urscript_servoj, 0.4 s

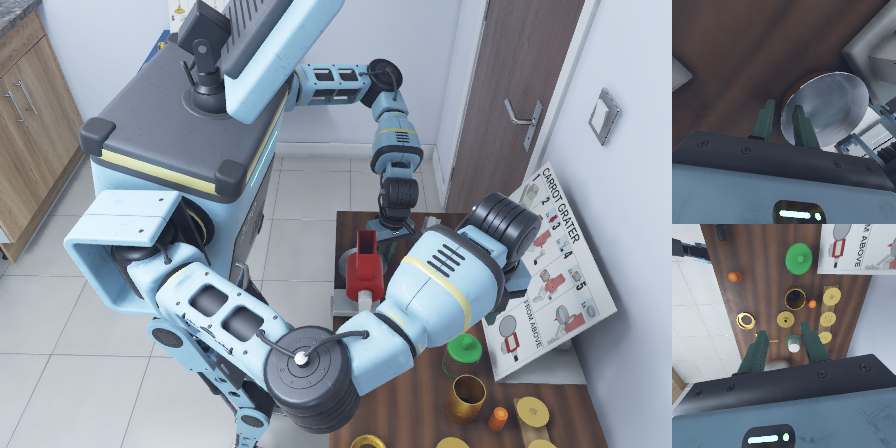R joints 112 36 -82 87 -85 102 -57, 520 -202 1132, 1 0 -100, 94 34 1, 45. L joints 92 42 -108 114 -101 65 22, 349 155 842, -13 -12 -98, -77 -61 18, 26. Torso joints 489. Base. Camera 385 -692 1798, -13 70 -70, 98 18 0
servoj([1.9557, 0.6249, -1.4391, 1.5257, -1.4754, 1.7787, -1.0034]) # right
rq_move(150) # right
servoj([1.5987, 0.7261, -1.8907, 1.9877, -1.7641, 1.1408, 0.3887]) # left
rq_move(195) # left
set_torso([0.489])
set_base([0.000, 0.000, 0.0000])

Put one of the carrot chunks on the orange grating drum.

servoj([1.8753, 0.5883, -1.4748, 1.4089, -1.5616, 1.6973, -1.3498]) # right
servoj([1.7560, 0.7932, -1.8240, 2.0920, -1.6217, 1.2645, 0.3895]) # left
set_base([0.000, 0.000, -0.0005])
